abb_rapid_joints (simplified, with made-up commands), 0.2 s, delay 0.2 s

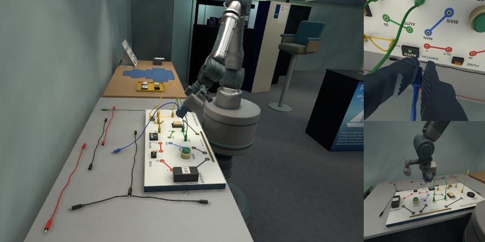R joints -78 15 125 -45 41 104, 238 411 199, 48 3 -88, -15 99 -5, 10. Torso joints 192. Base. Camera 56 1347 629, 17 -88 -44, -97 -22 7
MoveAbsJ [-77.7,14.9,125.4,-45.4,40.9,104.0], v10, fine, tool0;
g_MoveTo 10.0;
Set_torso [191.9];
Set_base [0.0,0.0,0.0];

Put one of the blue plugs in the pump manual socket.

MoveAbsJ [-85.1,27.6,127.1,-62.5,35.8,137.8], v400, fine, tool0;
g_MoveTo 8.2;
Set_base [0.1,-0.2,0.0];
